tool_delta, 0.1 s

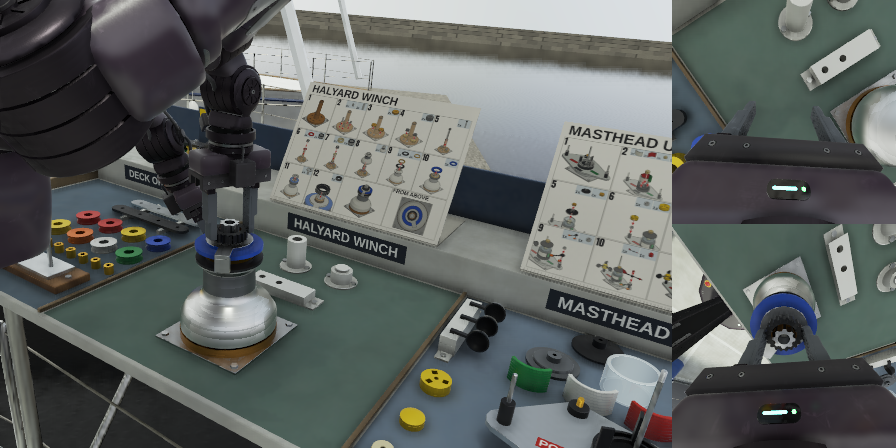R -137 314 748, 0 100 0, 78 0 63, 52. L -210 418 950, 39 91 17, 39 1 -92, 80. Base. Camera 501, 3 37 93, 100 -8 0

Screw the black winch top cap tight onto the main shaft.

R500500501500500555489 L500500500 B500500500
